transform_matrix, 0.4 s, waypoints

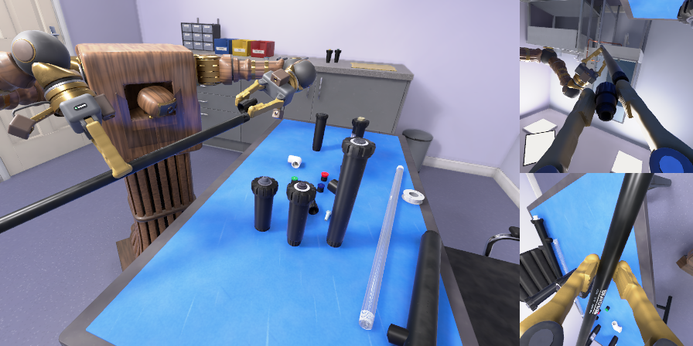R 541 -148 190, 50 29 -82, -85 -3 -53, 20. L 487 142 254, 20 -95 -24, 86 29 -41, 27. Camera 999 -163 418, -71 49 -50, 54 84 4
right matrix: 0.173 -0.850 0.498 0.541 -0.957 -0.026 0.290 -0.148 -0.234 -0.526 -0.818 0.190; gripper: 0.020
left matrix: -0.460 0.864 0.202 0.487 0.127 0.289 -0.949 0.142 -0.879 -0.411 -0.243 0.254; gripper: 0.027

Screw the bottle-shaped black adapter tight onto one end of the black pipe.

right matrix: 0.192 -0.846 0.498 0.540 -0.952 -0.036 0.306 -0.145 -0.241 -0.533 -0.811 0.191; gripper: 0.000
left matrix: 0.539 0.818 0.201 0.488 0.305 0.033 -0.952 0.138 -0.785 0.574 -0.231 0.254; gripper: 0.000
